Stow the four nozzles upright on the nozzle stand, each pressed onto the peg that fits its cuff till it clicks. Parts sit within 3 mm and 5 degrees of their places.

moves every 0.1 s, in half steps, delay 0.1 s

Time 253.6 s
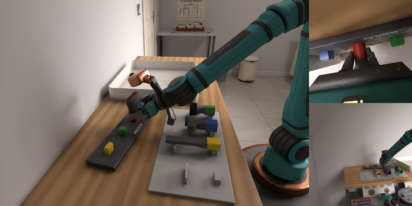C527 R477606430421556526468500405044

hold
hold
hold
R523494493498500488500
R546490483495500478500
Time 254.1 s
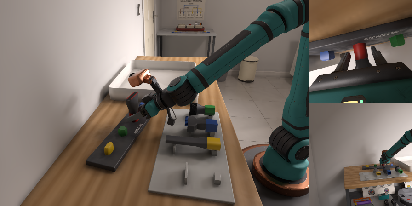C527 R477606430421556526468500405062

R563484475492498469500
R567484470491498463500
R564482467488498459500
R561482461487496453500
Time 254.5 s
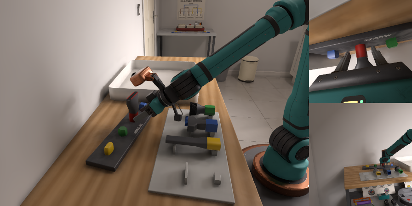C527 R484604427429566524469501405062

R559482457487496451500
R554478454485494450500
R550480453485496450500
R546478451485496450500
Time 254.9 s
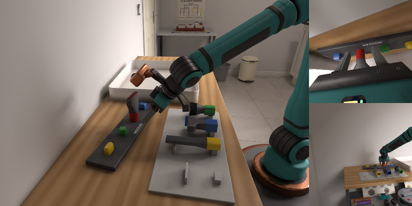C527 R493602421447583519471503404062

R544478451487496449500
R541476450487496449500
R543476449487496449500
R545478447487496449500
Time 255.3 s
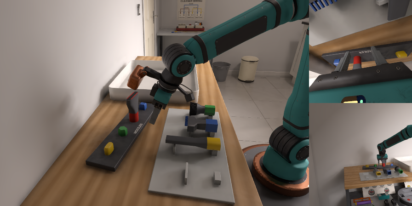C527 R500599413471595511474503404062

R547478447487496449500
R549478447487498447500
R551480444487498447500
R555480444487498449500
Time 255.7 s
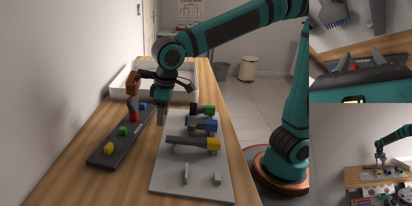C527 R507596405497600504477503403062

R559484443487496449500
R561486445487496449500
R561490447487498449500
R559494447489498449500
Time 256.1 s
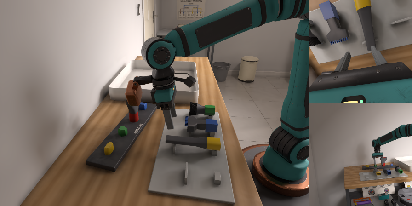C527 R516593395527596496480501402062

R558500451489498449500
R554504454489498451500
R544506466490498461500
R527502480494498475500
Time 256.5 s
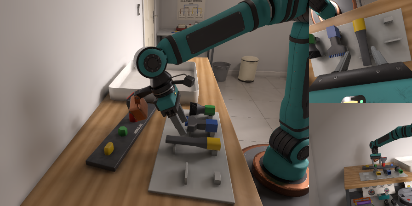C527 R524593388548587491481500402062

hold
R506498499
hold
hold
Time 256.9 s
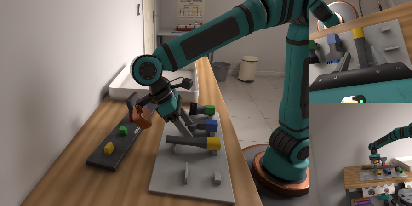C527 R527594385557581489482500402062

hold
R504500501
R510514501
R516530500
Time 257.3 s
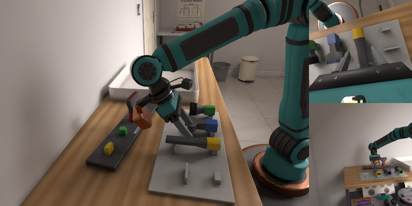C527 R527594385558581489482500402062

R520548499500502500500
R518556499
R514552500
R510544499
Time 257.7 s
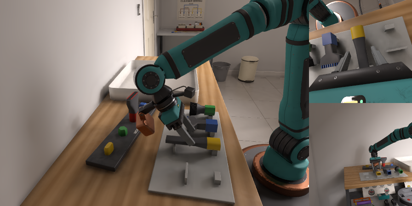C527 R530602385558581489481500402062

R506526499
hold
hold
R502500502500500500460
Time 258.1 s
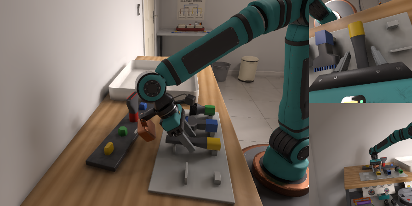C527 R530606384558581489481500402062

R502498502500500500460
R502498502500500500460
R502498500500500500467
hold
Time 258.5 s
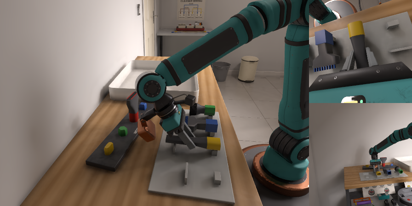C527 R530606385558581489481500402033

hold
R498482500501500506500
R494468501504500514500
R484452500506502527500
R474444500510502539500
R459442498510502545500
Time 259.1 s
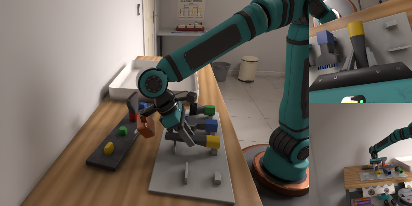C527 R529603385553584490481501402033

R449444495513504549500
R439446494513504551500
R432450493513504551500
R424450494513504551500
